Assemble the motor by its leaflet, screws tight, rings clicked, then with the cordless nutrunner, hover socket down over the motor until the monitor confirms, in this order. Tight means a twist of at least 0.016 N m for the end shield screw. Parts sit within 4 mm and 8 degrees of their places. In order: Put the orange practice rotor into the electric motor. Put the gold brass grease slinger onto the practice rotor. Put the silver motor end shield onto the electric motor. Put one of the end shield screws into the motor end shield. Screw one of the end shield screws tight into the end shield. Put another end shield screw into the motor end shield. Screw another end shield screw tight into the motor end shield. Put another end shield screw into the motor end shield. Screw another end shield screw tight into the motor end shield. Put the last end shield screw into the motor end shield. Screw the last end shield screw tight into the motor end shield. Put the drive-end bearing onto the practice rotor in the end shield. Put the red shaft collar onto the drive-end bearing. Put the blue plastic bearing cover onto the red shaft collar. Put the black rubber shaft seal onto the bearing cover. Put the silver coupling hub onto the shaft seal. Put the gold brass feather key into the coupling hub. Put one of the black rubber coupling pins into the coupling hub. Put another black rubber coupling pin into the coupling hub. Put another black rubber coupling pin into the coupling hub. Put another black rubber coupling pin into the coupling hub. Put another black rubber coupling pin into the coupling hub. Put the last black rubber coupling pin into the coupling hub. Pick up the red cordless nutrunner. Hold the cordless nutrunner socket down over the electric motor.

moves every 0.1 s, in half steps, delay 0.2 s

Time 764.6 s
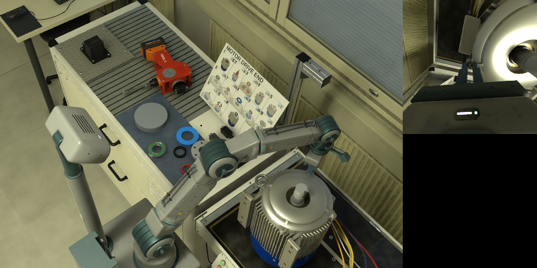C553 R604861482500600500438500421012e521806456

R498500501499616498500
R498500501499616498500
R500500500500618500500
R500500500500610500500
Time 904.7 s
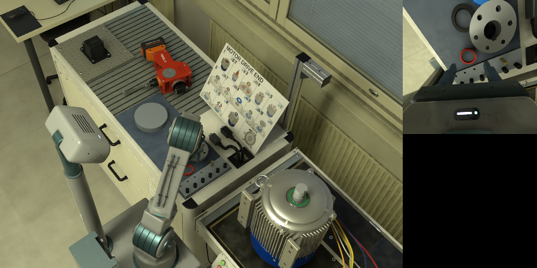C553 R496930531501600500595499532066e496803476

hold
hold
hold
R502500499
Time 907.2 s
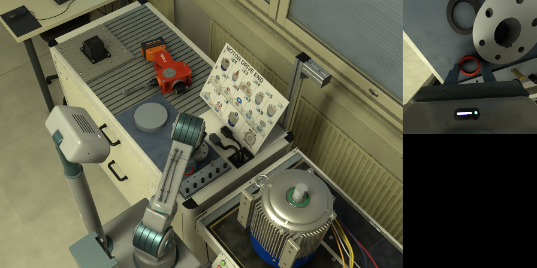C553 R496943531500600500594500533049e498811485

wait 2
R500486500
R500468500
R503450497
R507440496
R521428492
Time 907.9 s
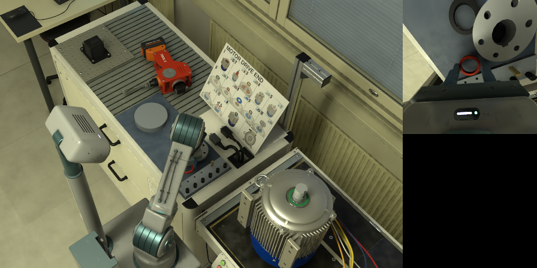C553 R496939531500600500594500533049e497809483

R536420486
R552414478
R563412471
R568410468
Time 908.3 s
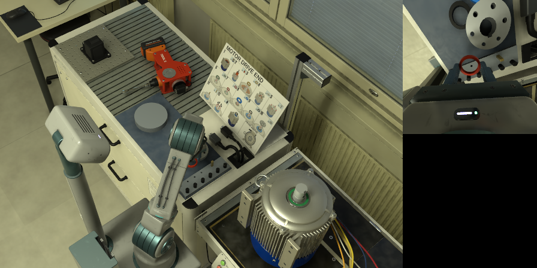C553 R501924529500600500594500533049e497801472

R568412468
R568412468
R568412466
R565410464
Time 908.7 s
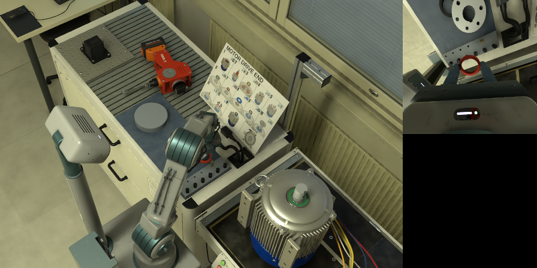C553 R515905523500600500594500533049e496794457

R564410460
R564412460499502498500
R564412460
R564412458
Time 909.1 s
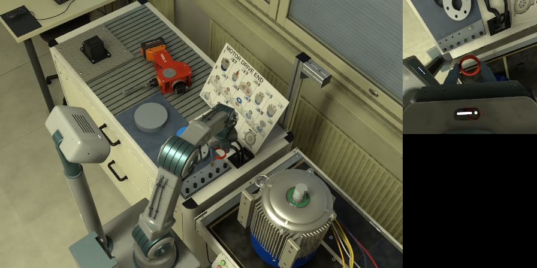C553 R528886515500600500594500533049e491790447

R563412457
R564416452
R567420447
R570428442
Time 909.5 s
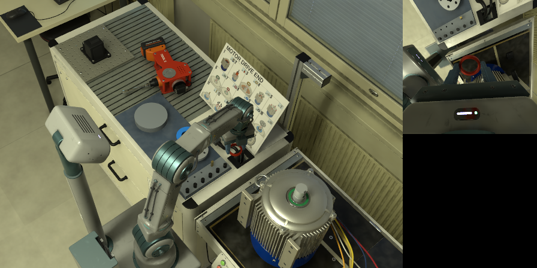C553 R541868506500600500594500533049e488788441

R573434439
R574440435
R574446429
R573452423
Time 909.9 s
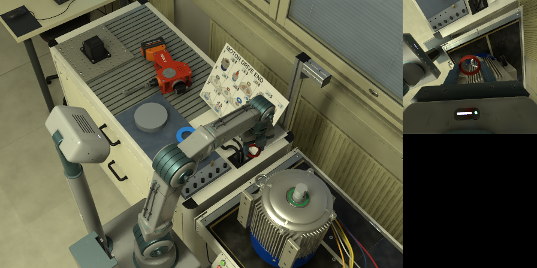C553 R556853494500600500594500533049e489788438

R574458421
R573464417
R573470415
R569476409
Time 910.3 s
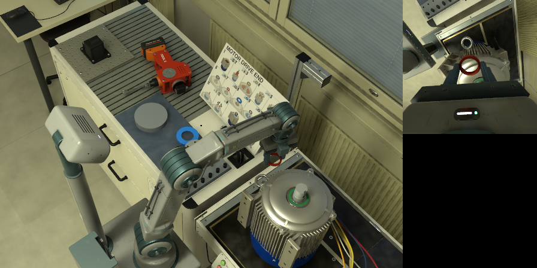C553 R571843478500600501594500533049e494789436

R565484410
R551492427
R536496447498500501500
R519498468
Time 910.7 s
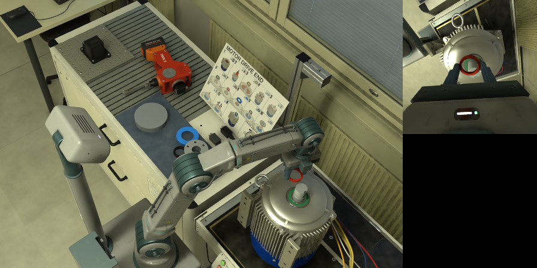C553 R585839460500600501594500533049e501791434

R510500483
R506500490
hold
hold
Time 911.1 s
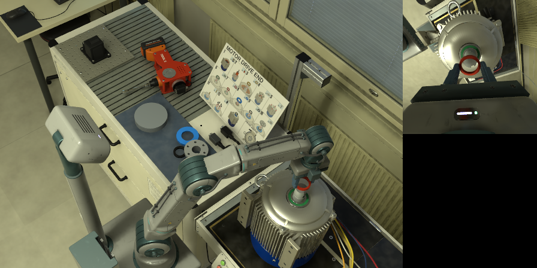C553 R589838454500600500594500533049e505792432

R500500500
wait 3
R500510500
R499518498
R499526498
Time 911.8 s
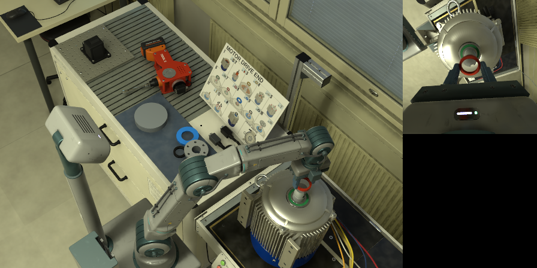C553 R589838454500600500594500533049e506792432

R501530498
R499532498
R500536500
R499544498
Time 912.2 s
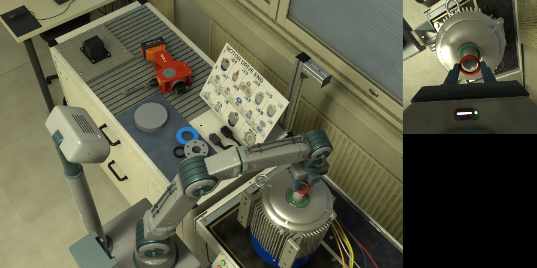C553 R589843453500600500594500533049e505792432

R499548498
R500544500
R500536500
R499530498
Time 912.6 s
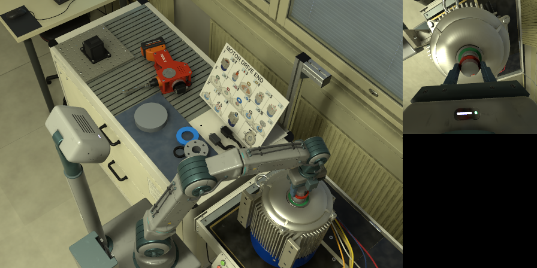C553 R589852453500600500594500533049e505792432

R501524498
R499520498
R499518498
R499520498
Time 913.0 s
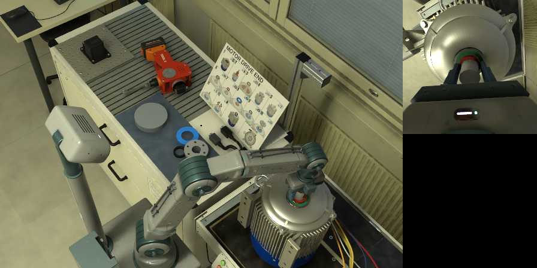C553 R589858454500600500594500533049e505792432

R499520498
R499520498
R499520498501500502500
hold
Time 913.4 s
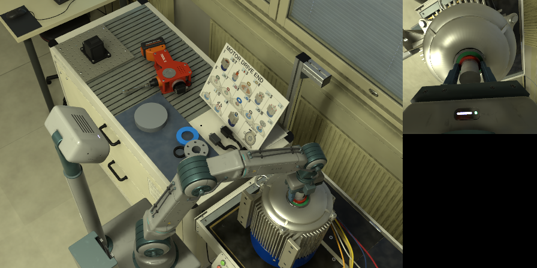C553 R589859454501600500594499533049e505792432

hold
R499508498
R499496498
R499494498
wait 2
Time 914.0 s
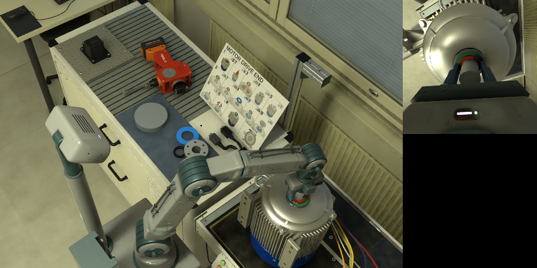C553 R589859454501600500594499533049e505792432

R499500498500500500500
hold
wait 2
R499500498500500500515
hold
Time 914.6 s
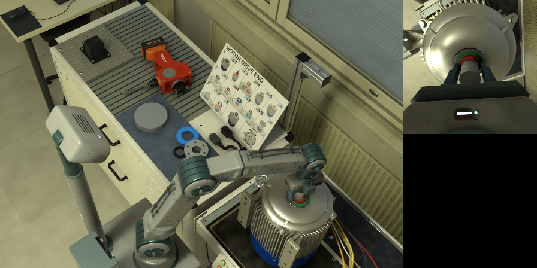C553 R589859454501600500594499533049e504792432

hold
hold
R501492502
R500474500501500502500
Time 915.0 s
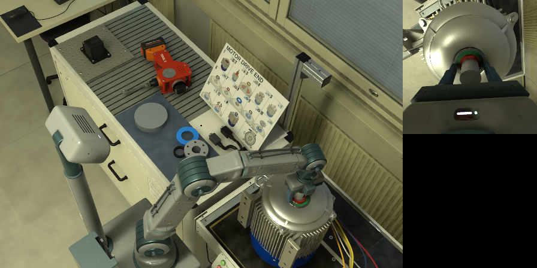C553 R589859453501600500594499533064e504792432

R500456500
R500442500
R501436510
R500436531
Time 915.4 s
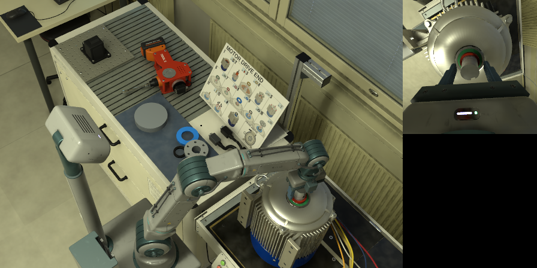C553 R589852453500600500594500533064e504792432

R499450560498502501500
R497482590
R492512610500504500503
R489530617
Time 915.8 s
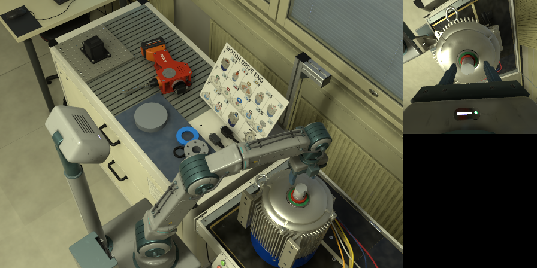C553 R589840462500600500595500532064e506793434

R484536614500504500500
R481540610500506500500
R477542607502506499500
R472546605502506499500
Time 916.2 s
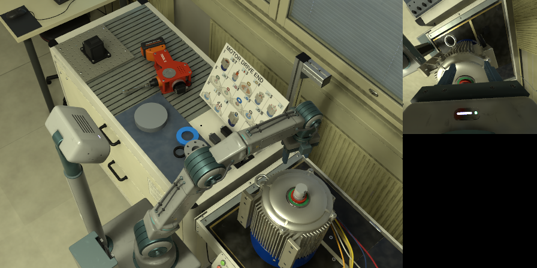C553 R587847485500600499595500530067e510796442

R467550602500508500505
R462556599500510500500
R459558596502512499504
R455560590502512499500
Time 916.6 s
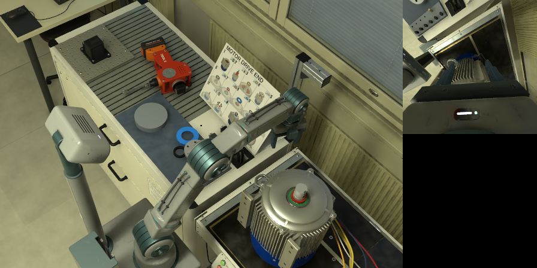C553 R580856507500600499597500525072e513799451

R452564585500514500503
R447566582500514500500
R444568579502514499504
R441568575502516499500
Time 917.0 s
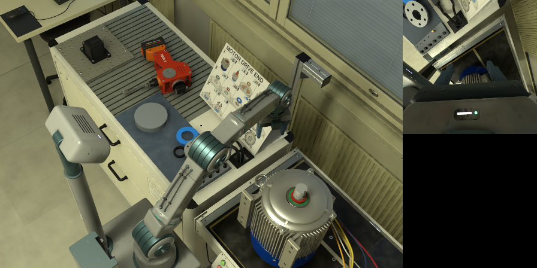C553 R571869525500600499599500515079e513802460

R439568574500516500504
R434568571500516500500
R430568566502516499504
R427566561502516499500
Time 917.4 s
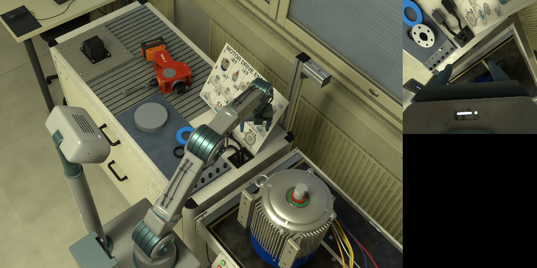C553 R559884541500600499600500504087e511806469

R425566559500514500504
R420566558500514500500
R417566555502514499503
R416564549502514499500
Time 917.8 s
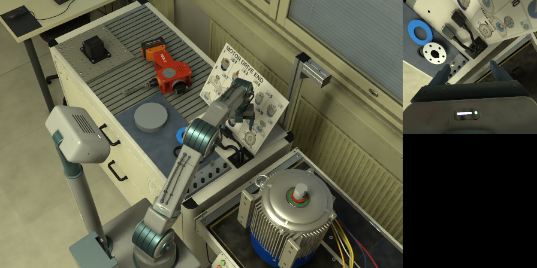C553 R543898554500600499600500493095e508810478

R413564546501514502504
R412562544501516502500
R409562540500516500504
R406562537502514499500
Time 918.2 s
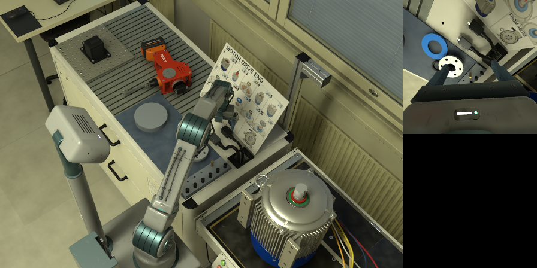C553 R526911564500600500598500482102e502815488

R403562534502512499503
R404562529500514500500
R415558524500512500500
R442548517500508500500
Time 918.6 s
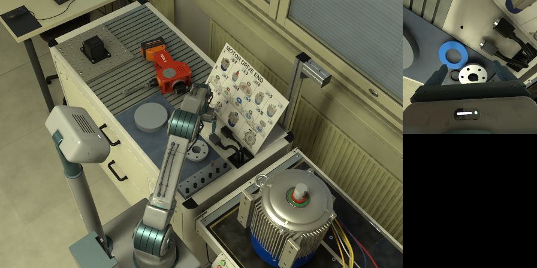C553 R506924572500600500596500472109e494821497

R471536508
R490520503
R498512499
hold
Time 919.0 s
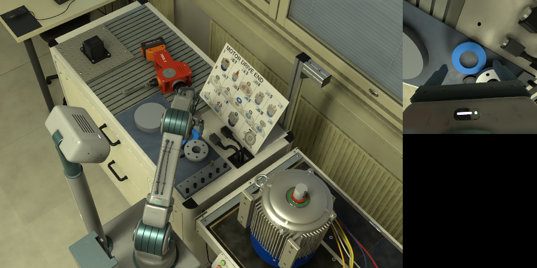C553 R495934575500600499594499467109e488826503

R502500499
hold
hold
hold
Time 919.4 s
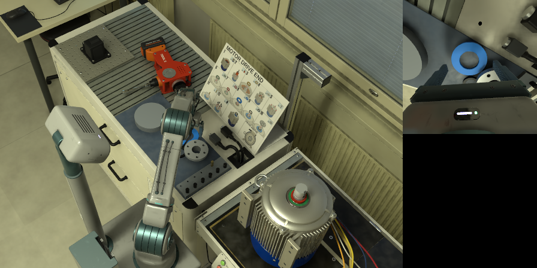C553 R495934575500600500594500467109e488827503

R500512500
R498526501
R499536502
R501534502
R502528499
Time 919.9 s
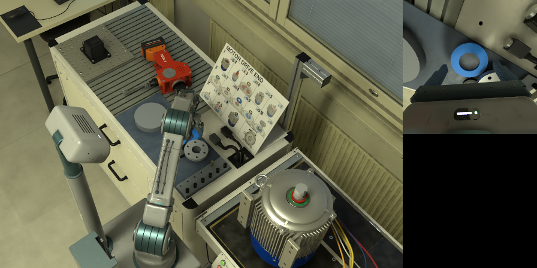C553 R495938575500600500594500467109e488828504

R500516500
R499508498
hold
hold
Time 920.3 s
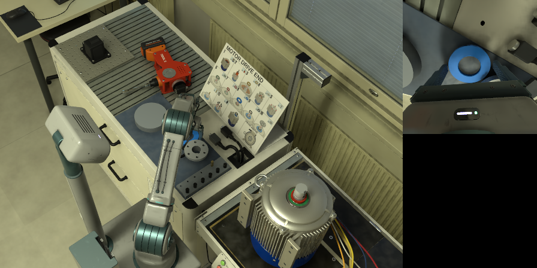C553 R495943575500600500594500467109e488831506

R500500500501500502460
R500500500501500502460
R500500500500500500460
R502500499500500500490
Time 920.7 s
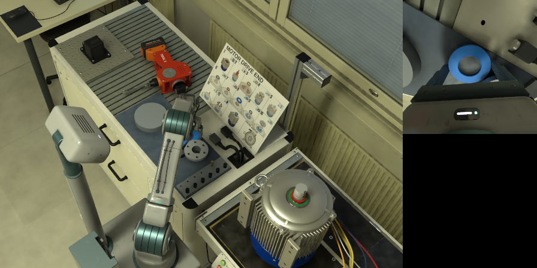C553 R495943575500600500594500467099e488831506

R500500500500500500490
R500500500500502500490
hold
hold
hold
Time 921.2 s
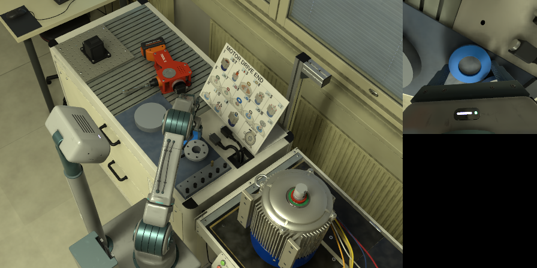C553 R495943575500600500594500466099e488831506

hold
R500484500
R502466499
R503448497
R509438496
R527430487
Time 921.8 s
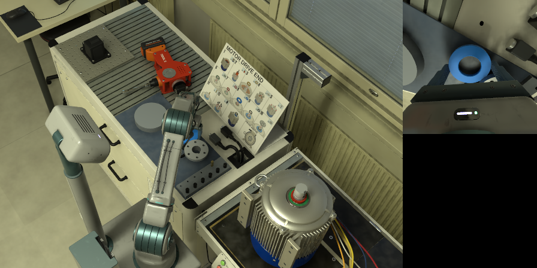C553 R495939575500600500594500466099e488830505

R550426477
R568424466
R578424459
R581426454
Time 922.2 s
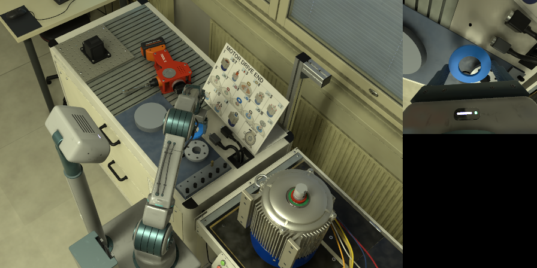C553 R503924572500600500594500466099e490822499

R580428452
R578426451
R577426449
R575426445
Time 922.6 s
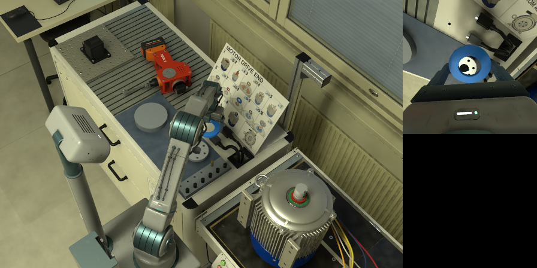C553 R519909562500600500594500466099e496813488

R574426443
R572424442
R569424440
R567424439
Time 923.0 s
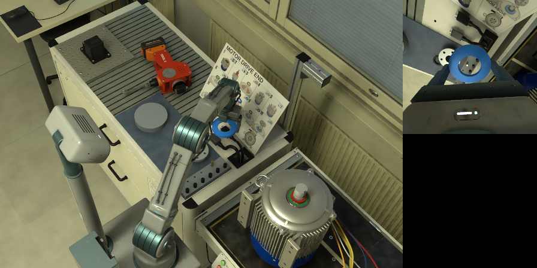C553 R535894551500600500594500467099e500806478

R566424437
R563424434
R561424432
R560426430
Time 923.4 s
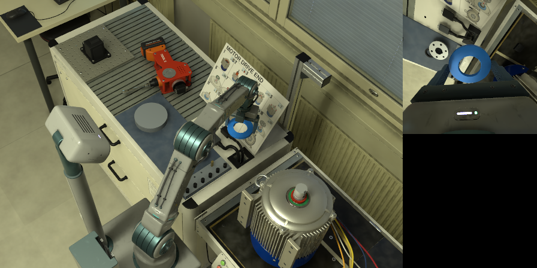C553 R548878538500600500594500467099e502801468

R559430427
R558432423
R555434417
R554440413
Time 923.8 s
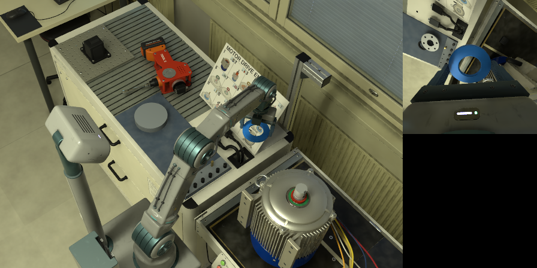C553 R561863523500600500594500467099e503797459

R553446410
R552450406
R549454402
R546460399
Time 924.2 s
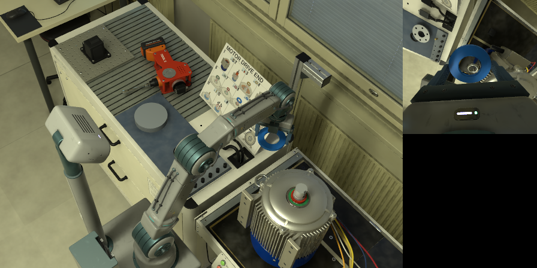C553 R572850505500600500594500467099e503795452

R543462396
R540468392
R537474389
R533480388
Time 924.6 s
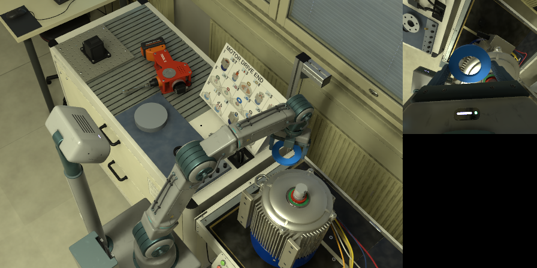C553 R581842484500600501594500467099e504793445

R527486391
R520492410
R514498436
R509498463
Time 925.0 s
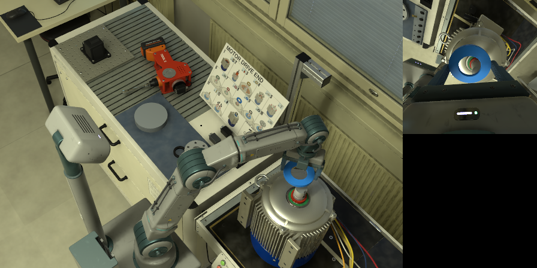C553 R588838462500600501594500467099e504793438

R505498478
R501500489
R501500496
hold
